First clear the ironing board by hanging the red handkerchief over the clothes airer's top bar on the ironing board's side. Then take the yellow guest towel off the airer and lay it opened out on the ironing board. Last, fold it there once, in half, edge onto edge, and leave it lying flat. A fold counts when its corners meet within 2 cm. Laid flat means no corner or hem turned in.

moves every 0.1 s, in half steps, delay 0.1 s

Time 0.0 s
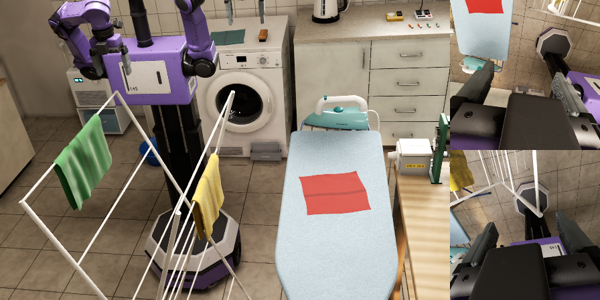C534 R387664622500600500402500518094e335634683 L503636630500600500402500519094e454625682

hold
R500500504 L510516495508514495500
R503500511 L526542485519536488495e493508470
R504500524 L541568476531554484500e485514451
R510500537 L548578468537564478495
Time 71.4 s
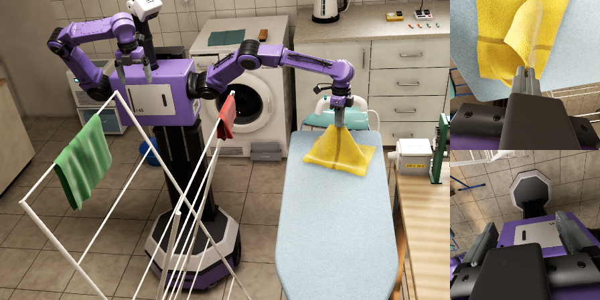C534 R395690656500600500402500518094e323656693 L580749639495599491451490413003e503678662

L438466387508500495500e453506450
L441492386509500496500e458518446
L446530394509500496500
L453564405507498497500
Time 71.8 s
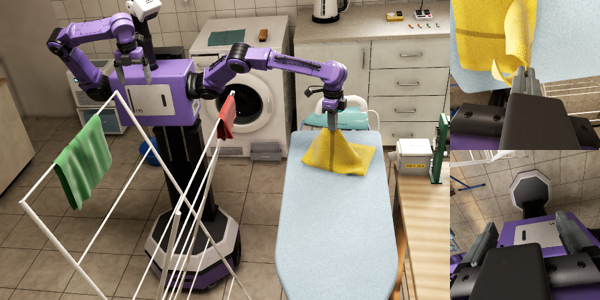C534 R395690656500600500402500518094e323656693 L570742620499600496451496413003e494677654

L459594421505498496500
L465610431504498498500
L468618441504498498500
L470618442e494568456
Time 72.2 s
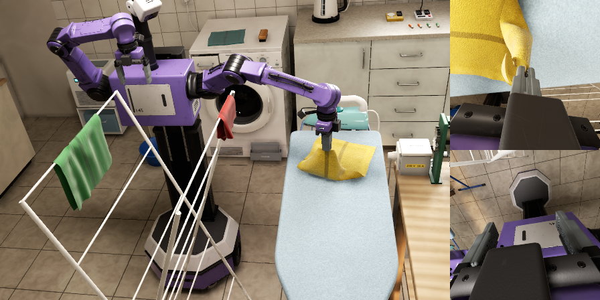C534 R395690656500600500402500518094e323656693 L563755605501600500452501412003e491684645

L468614438504498498500
L465604431
L458582420501496498500
L452558410
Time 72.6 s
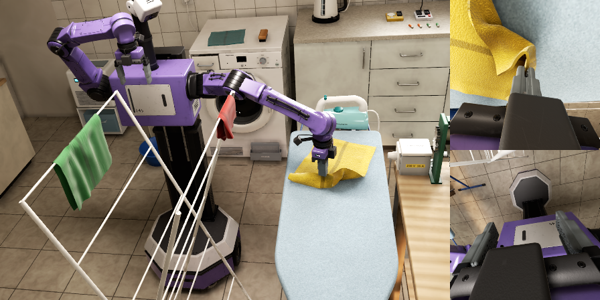C534 R395690656500600500402500518094e323656693 L558775595502600503453503412003e490697638

L449538403491496504500
L452528407487496506500
L467518435487498506500
hold
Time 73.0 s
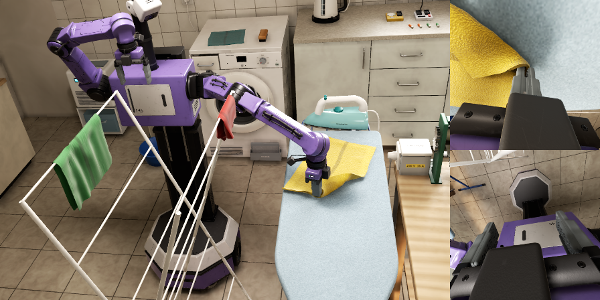C534 R395690656500600500402500518094e323656693 L550783579501600500455500411003e490707635

L495502490496500502490
L499500497
hold
hold
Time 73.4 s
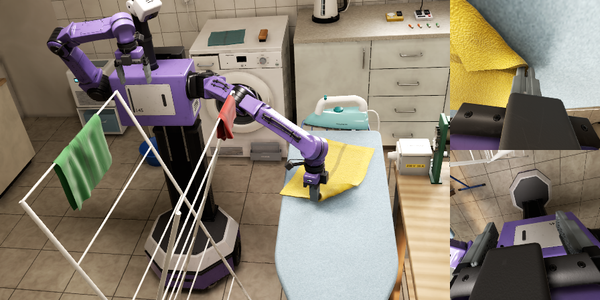C534 R395690656500600500402500518094e323656693 L548784575499600497455497411003e491709635

hold
hold
L509492501497496501500
L517480503497492501500
L524472507496488502500
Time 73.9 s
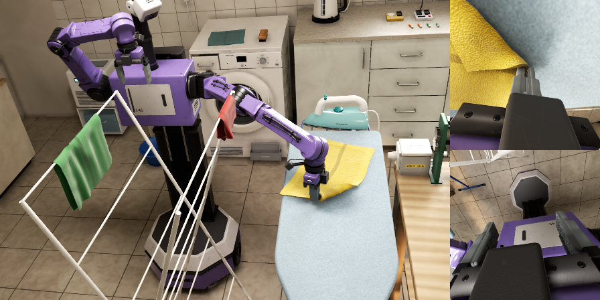C534 R395690656500600500402500518094e323656693 L548784575499600497455497411003e491709635

L525468513496488502500
L521472523494492501500
L517478529492496502500
L511486535492500502500e487456506
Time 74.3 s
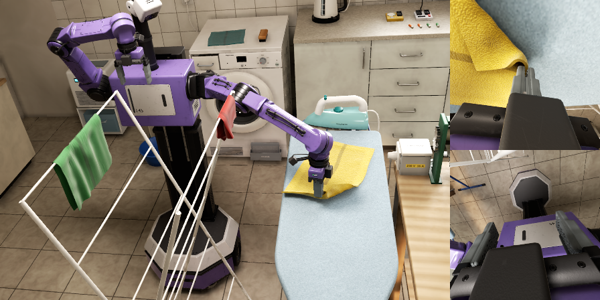C534 R395690656500600500402500518094e323656693 L552779577498600494461494408003e494707637

L506492539492502505500e488458509
L505496541492504505500e490462508
L505496541492506505500
L504498540491506504500
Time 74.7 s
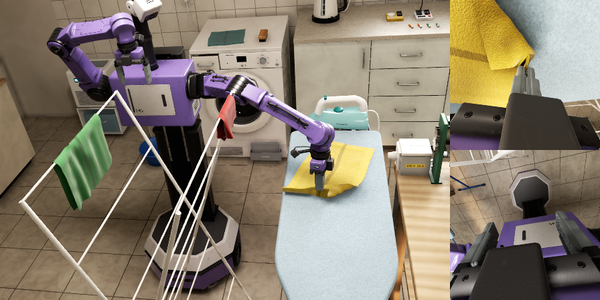C534 R395690656500600500402500518094e323656693 L553778583496599489461488409003e492699638

L504496540491506504500
L505498538490506505500
L510500537490506505500
L516508531490506505500
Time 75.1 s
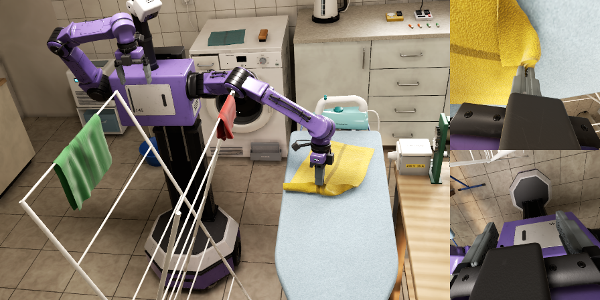C534 R395690656500600500402500518094e323656693 L554777589493598484458482411003e492693641

L522514525490504505500
L524518517490504505500
L528520512490504505500
L530522509490504505500
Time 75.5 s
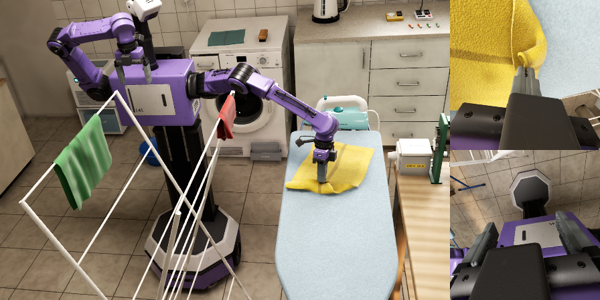C534 R395690656500600500402500518094e323656693 L557779594489597478456476413003e496692644

L528522508490504505500
L520516505
L510508504
hold
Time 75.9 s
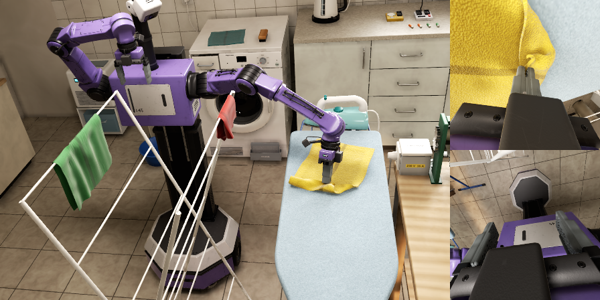C534 R395690656500600500402500518094e323656693 L562782595486595473455470416003e502696647

hold
hold
L487490483510500495500
L474478465521500489500
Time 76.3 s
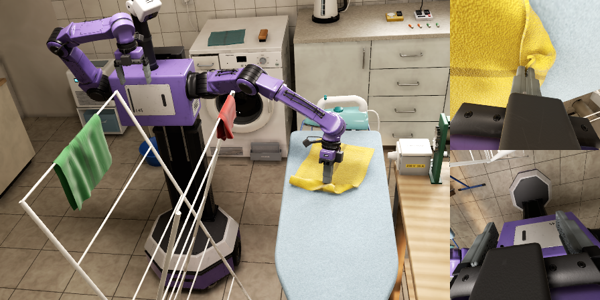C534 R395690656500600500402500518094e323656693 L562782596486595473455469416003e503696647

L459478444529498483500
L453488436533498481500
L450504432532496482500
L455516435527496486500
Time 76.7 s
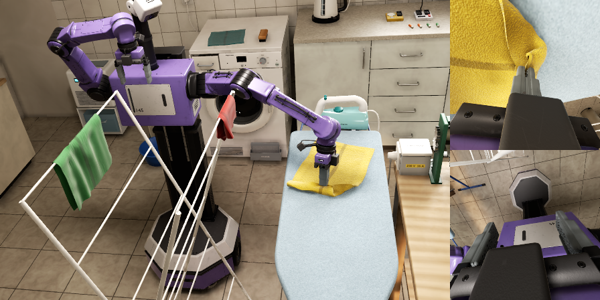C534 R395690656500600500402500518094e323656693 L557780589493599486454485413003e495697641

L461524441522496490500
L466528448517498492519
L475522464
L487514480
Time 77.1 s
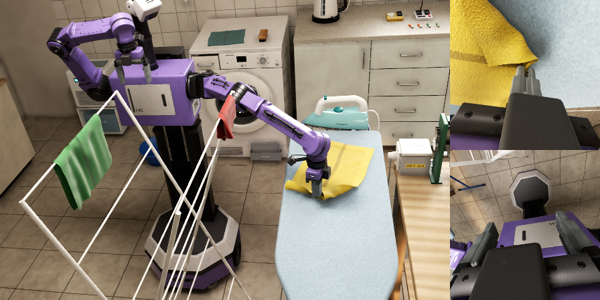C534 R395690656500600500402500518094e323656693 L550782578501600501455501411016e492708635

L494502491
L498494496
L495472490
L492448483
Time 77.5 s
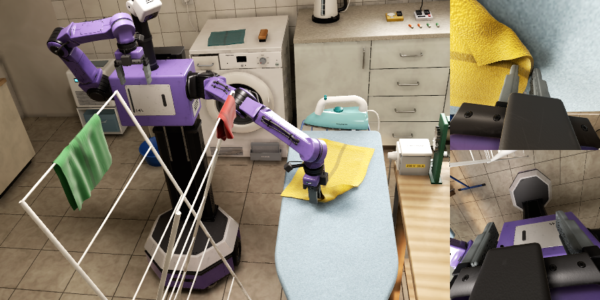C534 R395690656500600500402500518094e323656693 L548784575502600503455503411022e491712635

L490420482
L492410490500496500511
L503432511500476500500e492466505
L514468530498452499511
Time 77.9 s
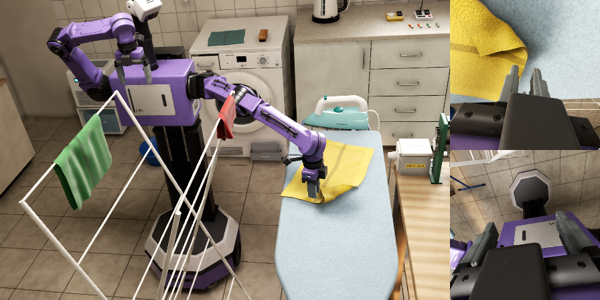C534 R395690656500600500402500518094e323656693 L547774573502600503455503411025e492708635

L526498546498434499500
L530508551497428501500
L529508553497426501500
L527508555497426501500
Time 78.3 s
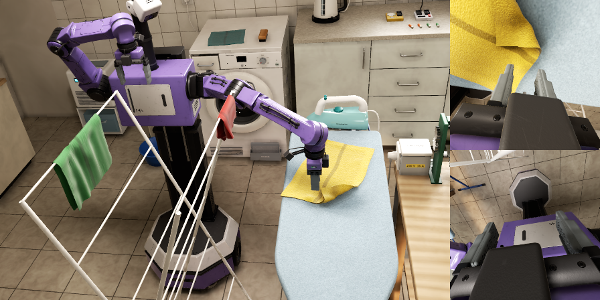C534 R395690656500600500402500518094e323656693 L550770579502600502485502401036e490702636

L526508553498426499500
L526508553498426499500
L527510552497426501500e496488502
L526508549497430501500
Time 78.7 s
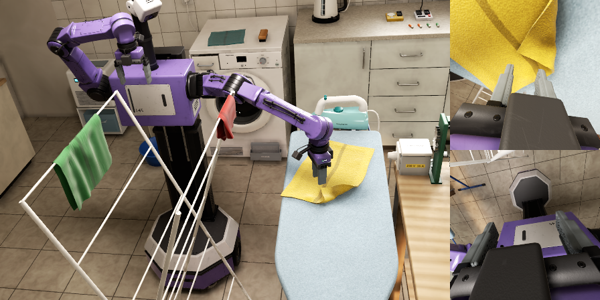C534 R395690656500600500402500518094e323656693 L554771588501600501528501404036e489698637

L518506535499450502500
L509502520500474500500
hold
hold
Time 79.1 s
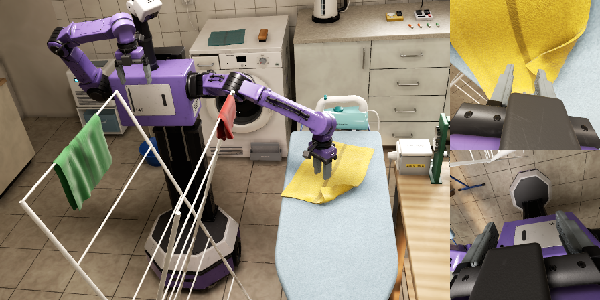C534 R395690656500600500402500518094e323656693 L558772594500600500558500418036e489696638

hold
L499540483500494500500
L497574470500490500500
L497588470500490500500
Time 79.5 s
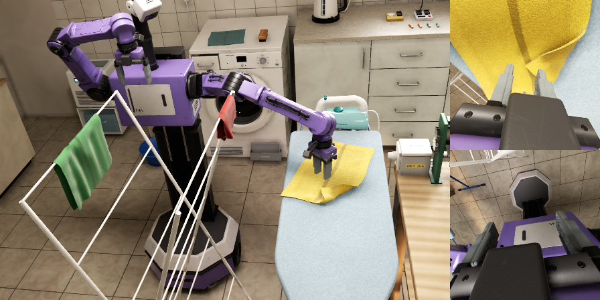C534 R395690656500600500402500518094e323656693 L558773594500600500559500419036e489697638

L500568481500494500491
L501538494
L500514500498500499491
L501504503
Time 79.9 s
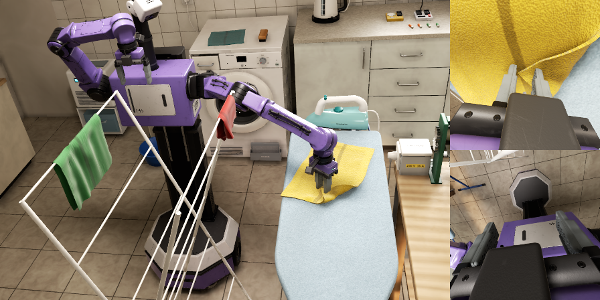C534 R395690655500600500402500518094e323656693 L558786590500600500562500422026e492706636

L502504504500500500491
L501504503
L499504502502500501495
L499504502502500501495
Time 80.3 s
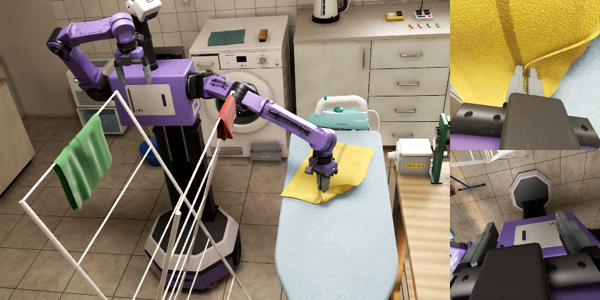C534 R395690656500600500402500518094e323656693 L558786590501600499562499422009e492706636

L497504501
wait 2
L497502501
L499502502
hold
L499500502
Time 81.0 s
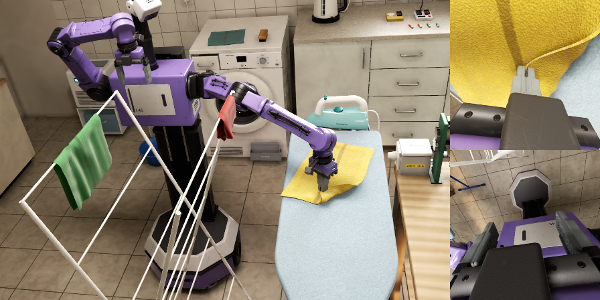C534 R395690656500600500402500518094e323656693 L558786590501600500562499422003e492706636

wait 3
L506482487495500497500
L513462471487500490500
L523450451482500484500
L526450443478500479500
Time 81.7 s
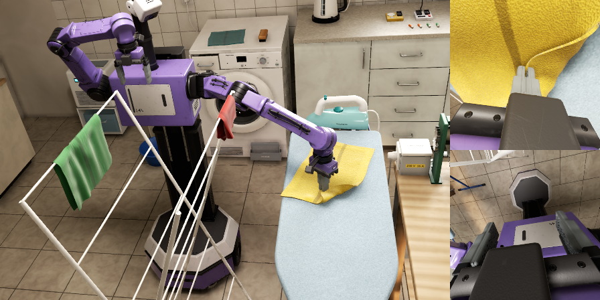C534 R395690656500600500402500518094e323656693 L558783588502600497562496422003e491705636

L530460436474500477500
L530472432471500475500e482500491
L533488431469500474500e486510489
L533502431467500473500e487518487
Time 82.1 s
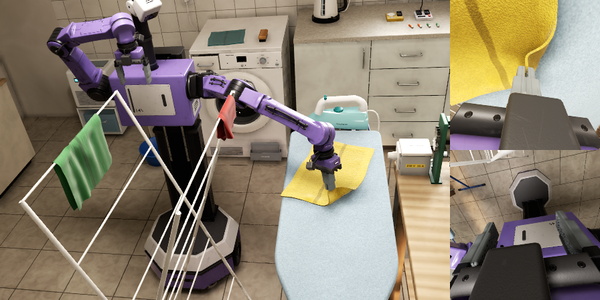C534 R395690656500600500402500518094e323656693 L563776578515598483561478424003e490703636

L533516431467502473500e492524490
L531526435466502475500e495532490
L530532436466500475500e497538489
L528534442468500476500e501540491
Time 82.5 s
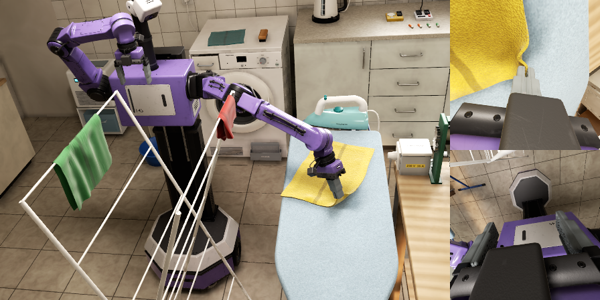C534 R395690656500600500402500518094e323656693 L569778566528590466555456429003e488707634

L521526459478500482500e504528498
hold
hold
L498500499498500499500
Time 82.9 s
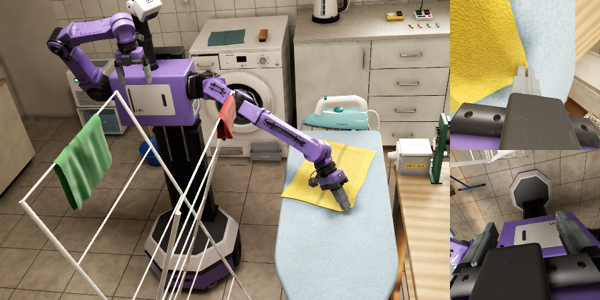C534 R395690656500600500402500518094e323656693 L573782559538580454550441437003e489712633

hold
hold
L501500498500500500519
L502500497
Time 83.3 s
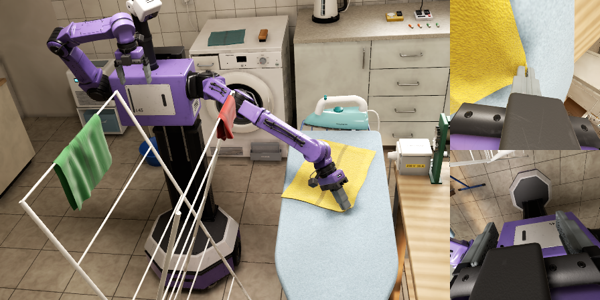C534 R395690656500600500402500518094e323656693 L572782559538580454549440437003e489712633

L502500497
L503498495
L505494489
L505484484
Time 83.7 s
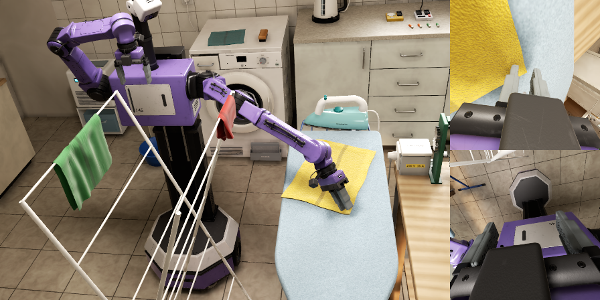C534 R395690656500600500402500518094e323656693 L573782558538580454549440437022e489713633

L497466493
L486448510
L477432521
L474428526503502499512
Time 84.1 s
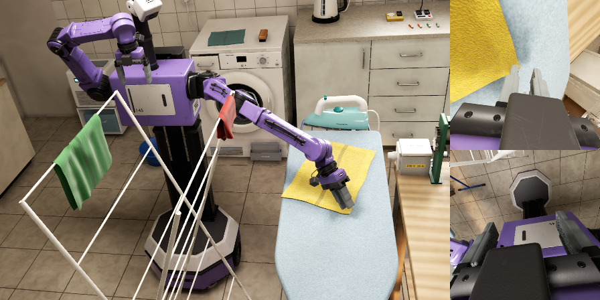C534 R395690656500600500402500518094e323656693 L573778556538580454549440437022e489711633

L468450525517518499500
L464482525534536498508
L458508523547552496500
L455514524551558496500e499508497
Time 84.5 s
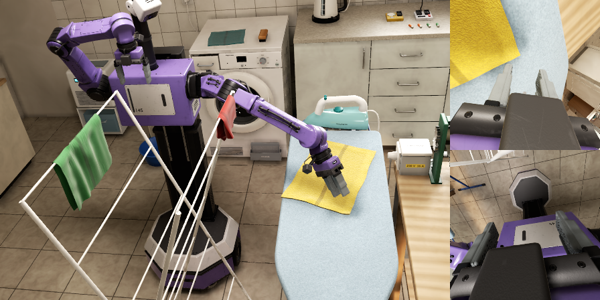C534 R395690656500600500402500518094e323656693 L567769561535583457543445429039e484701634

L454514526550560498500e500514496
L453510527548562502500
L454510526546562505500
L454512526545564507500
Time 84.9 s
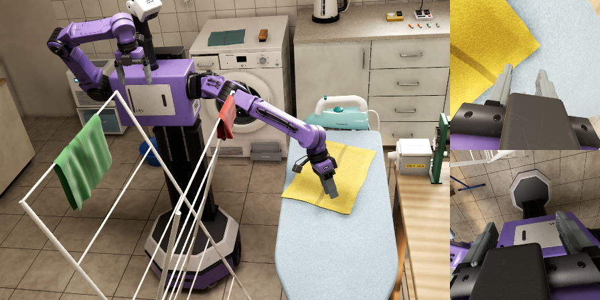C534 R395690656500600500402500518094e323656693 L559771565523594475509472404039e485703634

L454512526543564510500
L454510526541566514500
L454508526539566517500
L456508525536562518500
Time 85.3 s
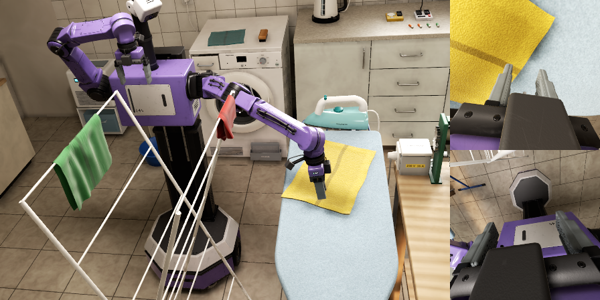C534 R395690656500600500402500518094e323656693 L552773569512599490478493403039e488705634

L470506519527544514500
hold
hold
hold
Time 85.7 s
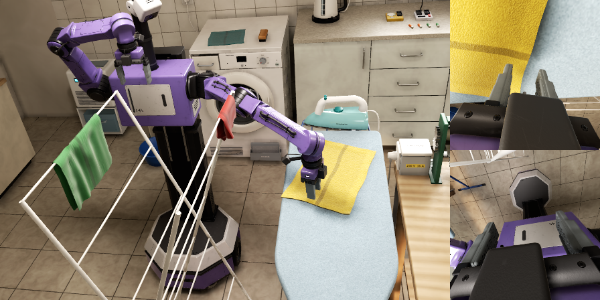C534 R395690656500600500402500518094e323656693 L547774572504600505451506413039e493712635

hold
L504538505
L510574506
L511588509
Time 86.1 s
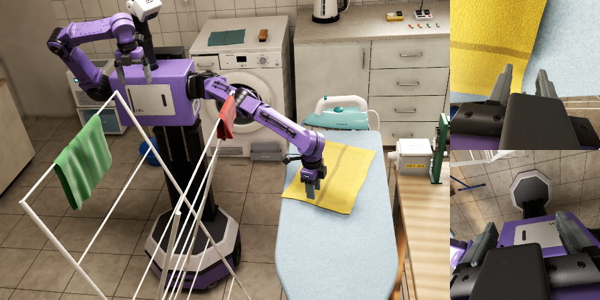C534 R395690656500600500402500518094e323656693 L546777573503600505451506413039e493714635

L508568502500500500490
L503536499
L501514498498500499491
hold
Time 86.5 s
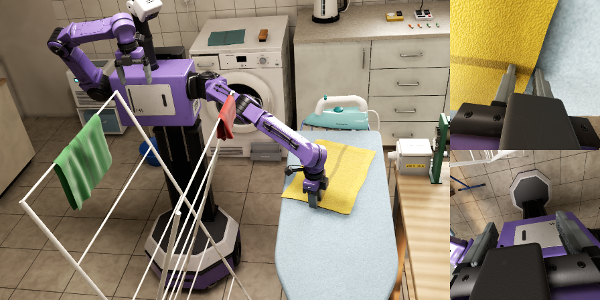C534 R395690656500600500402500518094e323656693 L548787573503600506450507413030e494719635

L504510498499500502490
hold
L502510501502500501492
L502510501500500500493
